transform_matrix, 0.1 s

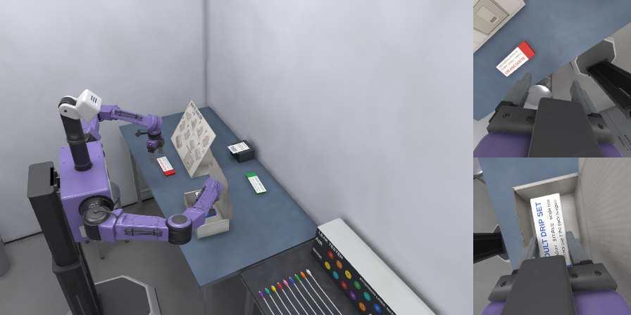R 547 -14 922, 0 47 -88, 100 -1 0, 56. L 385 329 1001, 0 0 -100, -64 -77 0, 80. Base. Camera 158 -1265 2222, 31 73 -61, 93 -36 4
right matrix: 0.008 1.000 0.001 0.547 0.882 -0.007 0.471 -0.014 0.471 -0.003 -0.882 0.922; gripper: 0.056
left matrix: 0.765 -0.644 -0.001 0.385 -0.644 -0.765 -0.004 0.329 0.002 0.004 -1.000 1.001; gripper: 0.080
base: 0.000 0.000 0.000

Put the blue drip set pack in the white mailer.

right matrix: 0.008 1.000 0.000 0.550 0.882 -0.007 0.470 -0.014 0.470 -0.003 -0.882 0.884; gripper: 0.054
left matrix: 0.765 -0.643 -0.001 0.385 -0.643 -0.765 -0.004 0.329 0.002 0.003 -1.000 1.001
